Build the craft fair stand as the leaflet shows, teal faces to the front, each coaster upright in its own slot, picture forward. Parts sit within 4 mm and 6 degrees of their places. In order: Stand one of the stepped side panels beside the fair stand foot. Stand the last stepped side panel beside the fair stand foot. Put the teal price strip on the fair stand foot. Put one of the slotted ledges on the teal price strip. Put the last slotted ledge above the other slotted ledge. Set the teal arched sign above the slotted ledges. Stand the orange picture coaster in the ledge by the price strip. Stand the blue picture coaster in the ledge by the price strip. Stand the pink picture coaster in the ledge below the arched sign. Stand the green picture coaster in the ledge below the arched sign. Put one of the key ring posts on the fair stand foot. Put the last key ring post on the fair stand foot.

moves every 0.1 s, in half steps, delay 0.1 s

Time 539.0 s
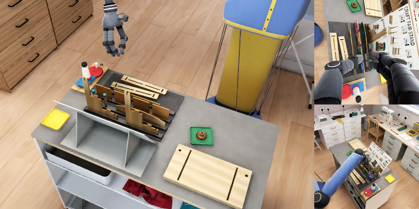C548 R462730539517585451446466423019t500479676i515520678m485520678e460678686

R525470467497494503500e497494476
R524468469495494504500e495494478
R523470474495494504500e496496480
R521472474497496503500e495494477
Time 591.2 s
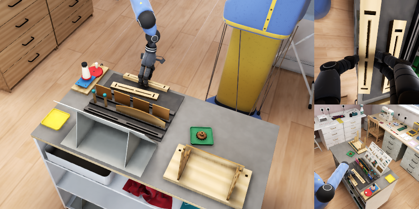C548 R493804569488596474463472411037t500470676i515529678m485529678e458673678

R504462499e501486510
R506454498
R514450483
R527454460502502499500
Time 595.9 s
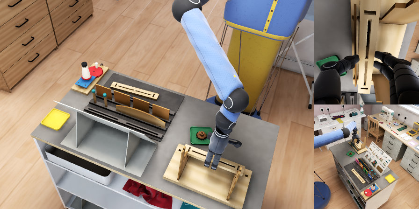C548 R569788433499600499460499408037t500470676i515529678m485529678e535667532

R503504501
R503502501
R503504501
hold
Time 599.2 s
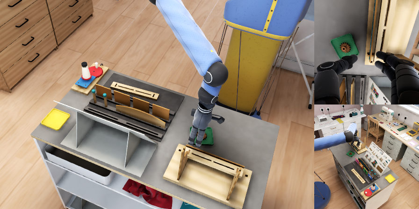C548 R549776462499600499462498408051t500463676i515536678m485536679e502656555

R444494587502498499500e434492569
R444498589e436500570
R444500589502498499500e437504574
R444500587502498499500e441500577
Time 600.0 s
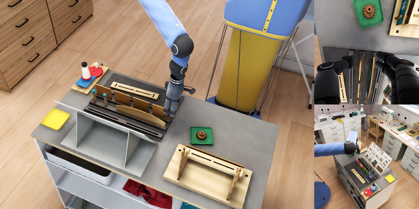C548 R524776497499600498464498407051t500463676i515536678m485536679e475653591

R440492584
R438494582502498499500
R437500581e465504589
R437508579e470506585
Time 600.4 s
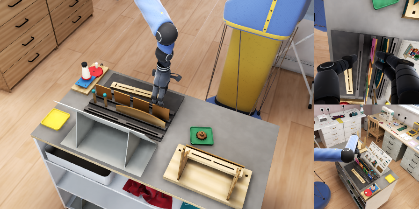C548 R508776518500600499465499406051t500463676i515536678m485536679e466653611

R438518576502498499500e473516582
R438528576e476520583
R437536574501498502500
R438542570501498502500
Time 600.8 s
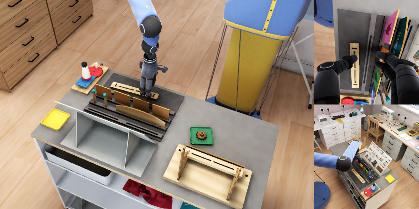C548 R493782534500600499467499406051t500463676i515536678m485536679e460657630

R441544565
R447546559e490524556
R457542549500498500500
R473532534
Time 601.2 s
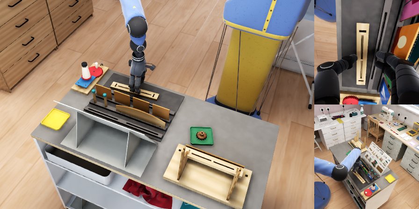C548 R481792546500600500468500405051t500463676i515536678m485536679e458662643

R484526522
R491516511
R498510507
R501504504
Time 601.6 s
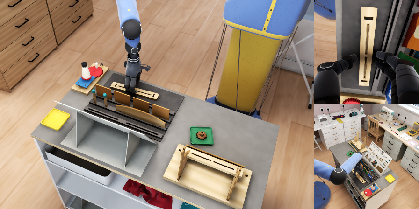C548 R478797549500600500468500405051t500463676i515536678m485536679e457665646

hold
hold
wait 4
R504496499
hold
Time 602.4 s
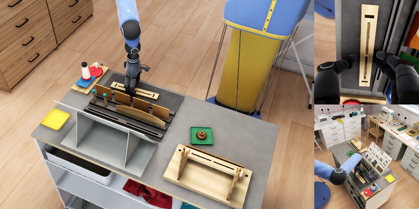C548 R478797550500600499468500405051t500463676i515536678m485536679e457665646

hold
hold
R505508503501502502500
R508518504
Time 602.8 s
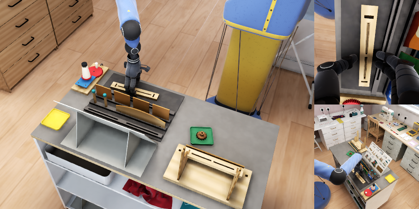C548 R478798550500600500468500405051t500463676i515536678m485536679e457665645

R505522503
R503518501500500500500
R503514501
R503510501
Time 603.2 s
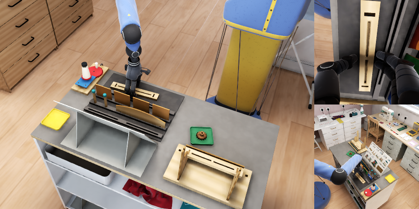C548 R478803550499600500467500406050t500463676i515536678m485534678e457667644

R503504501e501500496
Rm500503500
hold
Rm500504500
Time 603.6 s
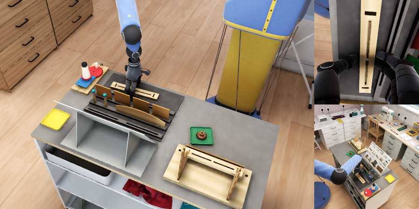C548 R478804550499600500467499406049t500463676i515535678m485533677e457667644

Rt500505500i500495500m500496500
hold
Rt500505500i500495500
R504498501502500499500t500505500i500495500m500502501
R505498503t500505500i500495500
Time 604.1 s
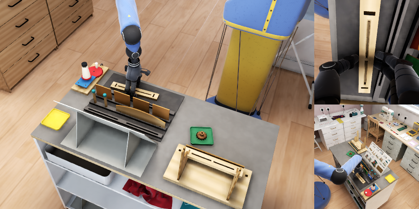C548 R478804550499600500467500406041t500468677i515532678m485531678e457667643

Rt500499500i500494500
Rt500499500m500502500
Rt500503499i500497499m500498499
Rt500510498i500493498m500494499
Rt500515496i500489497m500490498
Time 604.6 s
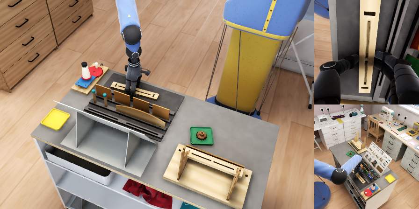C548 R478804550500600500467500406039t500469677i515531678m485531678e457667644

R503492503t500516495i500487496m500488497
R503478501
R504464499m500488497
R506454498
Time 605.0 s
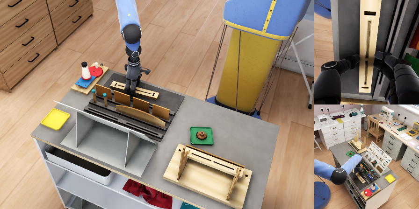C548 R478800550500600500467500406037t500471676i515530678m485530678e457666645

R513448488
R526446469e503478476
R541446451e507474450
R554444437500502500500e512474431
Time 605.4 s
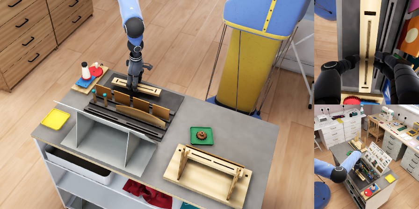C548 R483789544500600500467500406037t500471676i515530678m485530678e458661640

R559442429500504500500
R562442430
R562446430498502501500
R561450426498502501500e522476424
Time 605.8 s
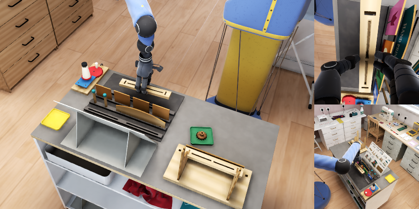C548 R496778528499600499465499406037t500471676i515530678m485530678e461655624

R561456422500502500500e527476414
R562462418500502500500e532480410
R560470416500504500500e535486411
R560476416e538492413
